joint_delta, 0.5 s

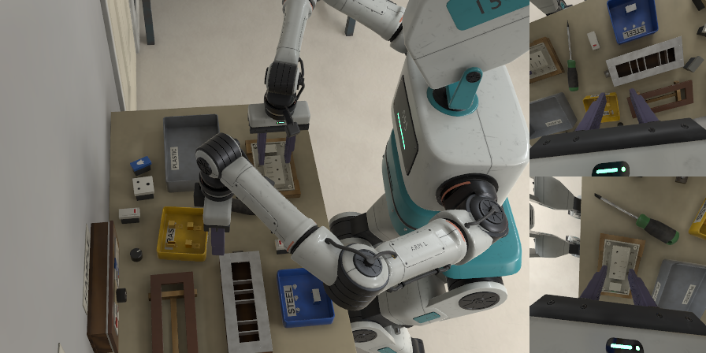R joints 110 24 -101 106 -73 83 -18, 401 -60 58, 0 0 -100, 99 11 0, 50. L joints 109 34 -94 79 -76 99 -137, 525 198 130, 0 0 -100, 5 100 0, 56. Torso joints 205. Base. Camera 510 872 1243, -6 -59 -80, -100 2 5

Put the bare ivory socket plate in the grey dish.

R498501499503498497501500 L500502500502500500501500 B500500500
